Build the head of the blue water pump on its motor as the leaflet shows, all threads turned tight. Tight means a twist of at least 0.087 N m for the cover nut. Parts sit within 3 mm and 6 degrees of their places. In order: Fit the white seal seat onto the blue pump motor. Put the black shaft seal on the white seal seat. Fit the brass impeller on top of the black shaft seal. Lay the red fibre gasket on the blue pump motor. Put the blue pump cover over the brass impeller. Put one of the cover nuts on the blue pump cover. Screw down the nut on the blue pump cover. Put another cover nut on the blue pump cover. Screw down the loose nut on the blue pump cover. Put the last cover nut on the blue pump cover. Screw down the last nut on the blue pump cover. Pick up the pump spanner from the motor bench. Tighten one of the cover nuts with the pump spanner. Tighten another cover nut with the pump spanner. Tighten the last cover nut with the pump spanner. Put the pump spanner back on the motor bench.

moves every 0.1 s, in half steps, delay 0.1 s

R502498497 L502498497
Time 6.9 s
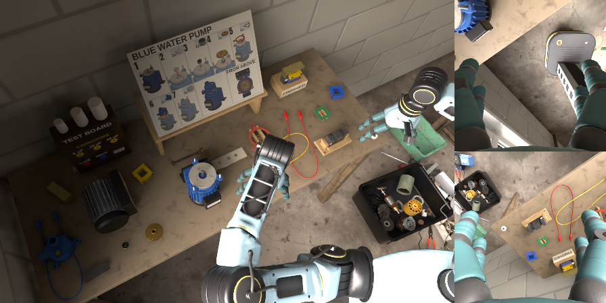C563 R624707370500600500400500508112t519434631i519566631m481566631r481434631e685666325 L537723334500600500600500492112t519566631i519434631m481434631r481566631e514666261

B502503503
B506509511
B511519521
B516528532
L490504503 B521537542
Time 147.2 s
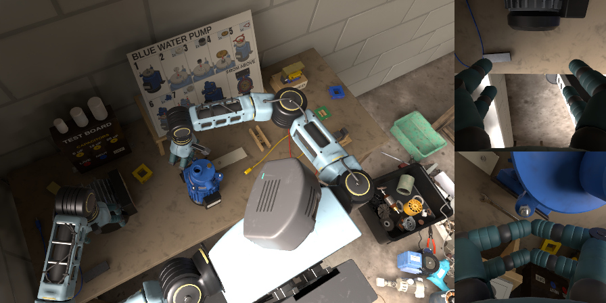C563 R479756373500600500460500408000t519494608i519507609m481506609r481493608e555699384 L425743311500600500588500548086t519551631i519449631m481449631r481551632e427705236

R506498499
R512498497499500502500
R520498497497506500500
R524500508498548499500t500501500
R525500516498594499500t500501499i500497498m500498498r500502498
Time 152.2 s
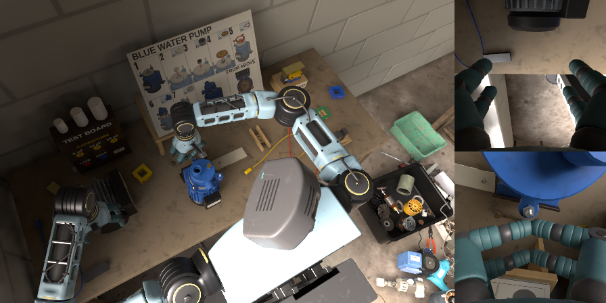C563 R480757375500600499434500425000t519495608i519506609m481505608r481494608e557699386 L425743311500600500588500548086t519551631i519449631m481449631r481551632e427705236

R513498482502460501500t500499500
R520498503500534500500i500499498
R525502516498592499500t500501499i500497497m500498498r500502498
R533500519498628499500t500502499i500495496m500496497r500504497e523494512
R540498517500642500500t500502498i500494495m500495496r500505496
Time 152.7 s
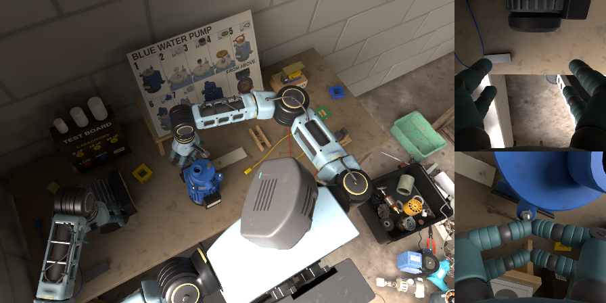C563 R481757375500600499432500426000t519495607i519507609m481506608r481493608e557699386 L425743311500600500588500548086t519551631i519449631m481449631r481551632e427705236

R545498506501646498500t500501499
R544498498501638498500i500495496
R534498498500596500500m500496497r500504497
R522500504500542500500
R500500507500468500500i500493495e494502498
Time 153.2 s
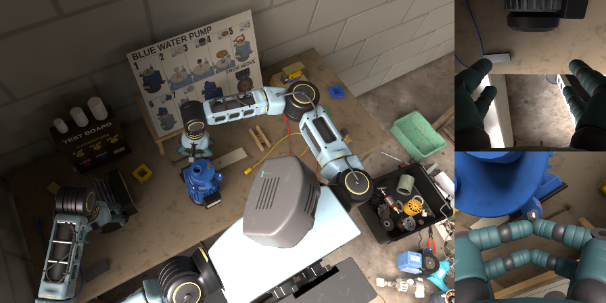C563 R488757377500600499401500510000t519495607i519508609m481505608r481494608e564698389 L425743311500600500588500548086t519551631i519449631m481449631r481551632e427705236

R478500506500410500500t500502499m500495497r500505497
R461500499502374501500i500494496
R455500487500360503500e454506478
R462500474500356503500t500503499i500494496e458502479
R472498464500364503500e464498481
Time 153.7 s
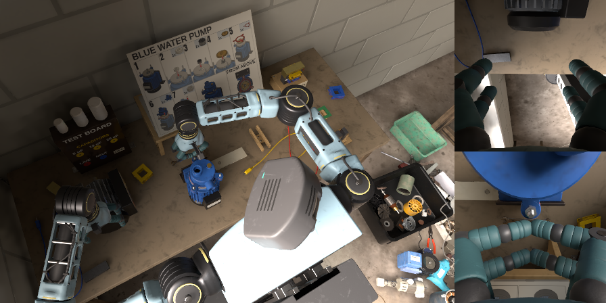C563 R481757376500600499427500432000t519495607i519506608m481505608r481494608e557699386 L425743311500600500588500548086t519551631i519449631m481449631r481551632e427705236

R486498472502406501500t500501500i500496498m500497498r500503498
R496498485502452501500t500500501i500498499m500499500r500501500
R501498496500484500500t500499500m500499499
Ri500498498m500499499r500501499
hold
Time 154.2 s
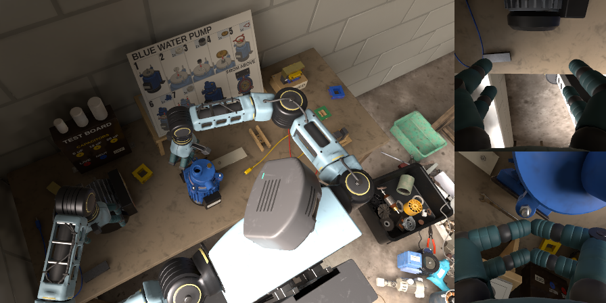C563 R479757373500600500461500408000t519494608i519507609m481506609r481493609e555699384 L425743311500600500588500548086t519551631i519449631m481449631r481551632e427705236

R504500498
Rr500501499
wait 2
Rt500501500
R508498499
R515498496502502501500
R520498503502528501500
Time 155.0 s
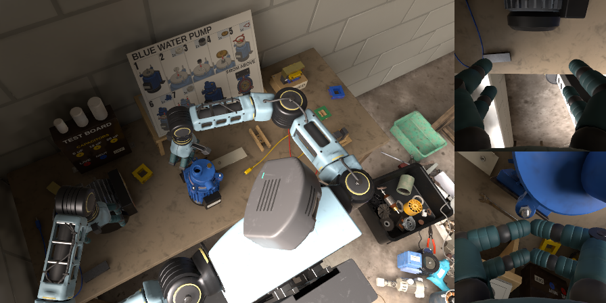C563 R479757372500600499461500408000t519494608i519507609m481506609r481493608e555699385 L425743311500600500588500548086t519551631i519449631m481449631r481551632e427705236

R522498514502574501500
R528500519500614500500t500502499i500496497m500497497r500504497
R536500519500636500500t500503498i500494495m500495496r500506496e529498514
R542500511500642500500t500502498r500505496e528490513
R544498501500644500500i500495496
